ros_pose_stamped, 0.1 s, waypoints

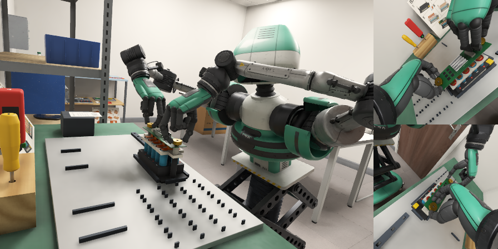R 511 -82 130, 0 -1 -100, -27 96 -1, 28, tips 15 26 125, 24 68 125, 7 68 125, -10 39 64, -21 39 59. L 509 83 131, 0 0 -100, -98 22 0, 28, tips 15 -26 125, 24 -69 126, 6 -69 126, -10 -41 65, -22 -40 59. Base. Camera 821 587 313, -54 -81 -24, -84 52 13
right_pose: {position: {x: 0.5105, y: -0.0820, z: 0.1297}, orientation: {x: -0.138, y: 0.990, z: -0.005, w: 0.002}}
right_gripper: {position: 0.0275}
right_thumb: {thumb_x: 0.0154, thumb_y: 0.0256, thumb_z: 0.1247}
right_index: {index_x: 0.0236, index_y: 0.0679, index_z: 0.1254}
right_middle: {middle_x: 0.0066, middle_y: 0.0684, middle_z: 0.1253}
right_ring: {ring_x: -0.0101, ring_y: 0.0391, ring_z: 0.0637}
right_little: {little_x: -0.0214, little_y: 0.0391, little_z: 0.0589}
left_pose: {position: {x: 0.5086, y: 0.0827, z: 0.1314}, orientation: {x: 0.626, y: -0.780, z: -0.002, w: 0.001}}
left_gripper: {position: 0.0278}
left_thumb: {thumb_x: 0.0150, thumb_y: -0.0258, thumb_z: 0.1246}
left_index: {index_x: 0.0240, index_y: -0.0686, index_z: 0.1256}
left_middle: {middle_x: 0.0060, middle_y: -0.0686, middle_z: 0.1258}
left_ring: {ring_x: -0.0100, ring_y: -0.0407, ring_z: 0.0651}
left_little: {little_x: -0.0216, little_y: -0.0395, little_z: 0.0589}
base: {forward: 0.0000, left: 0.0000, turn_left: 0.000}

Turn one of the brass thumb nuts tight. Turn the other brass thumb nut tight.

right_pose: {position: {x: 0.5108, y: -0.0815, z: 0.1260}, orientation: {x: -0.455, y: 0.890, z: -0.007, w: 0.000}}
right_gripper: {position: 0.0278}
right_thumb: {thumb_x: 0.0151, thumb_y: 0.0250, thumb_z: 0.1247}
right_index: {index_x: 0.0234, index_y: 0.0685, index_z: 0.1254}
right_middle: {middle_x: 0.0067, middle_y: 0.0680, middle_z: 0.1252}
right_ring: {ring_x: -0.0102, ring_y: 0.0401, ring_z: 0.0657}
right_little: {little_x: -0.0211, little_y: 0.0397, little_z: 0.0584}
left_pose: {position: {x: 0.5087, y: 0.0826, z: 0.1282}, orientation: {x: 0.849, y: -0.528, z: -0.003, w: 0.003}}
left_gripper: {position: 0.0280}
left_thumb: {thumb_x: 0.0149, thumb_y: -0.0259, thumb_z: 0.1246}
left_index: {index_x: 0.0240, index_y: -0.0684, index_z: 0.1256}
left_middle: {middle_x: 0.0060, middle_y: -0.0685, middle_z: 0.1260}
left_ring: {ring_x: -0.0100, ring_y: -0.0406, ring_z: 0.0665}
left_little: {little_x: -0.0211, little_y: -0.0393, little_z: 0.0583}
base: {forward: -0.0002, left: 0.0004, turn_left: 0.000}
